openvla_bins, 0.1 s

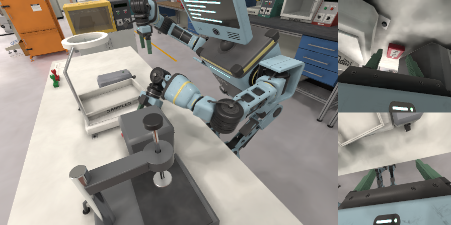R -126 -353 977, 7 79 61, -40 -53 74, 110. L -123 36 779, -43 89 19, 62 44 -65, 64. Camera 537, -7 -79 -61

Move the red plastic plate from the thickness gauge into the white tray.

128 128 128 128 128 128 255 125 134 129 128 128 128 149
